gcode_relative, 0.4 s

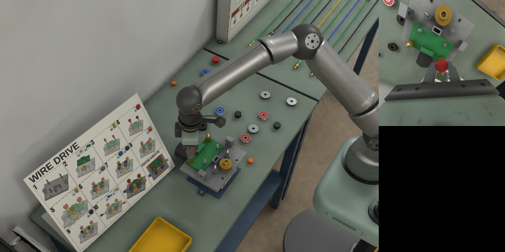R 505 349 159, 0 0 -100, -55 83 0, 29. Base. Camera 43 991 1249, 37 -51 -78, -82 -58 -1

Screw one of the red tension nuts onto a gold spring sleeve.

G91 G1 X-0.8 Y0.0 Z-5.4 A0.0 B0.0 C0.0 S0.0
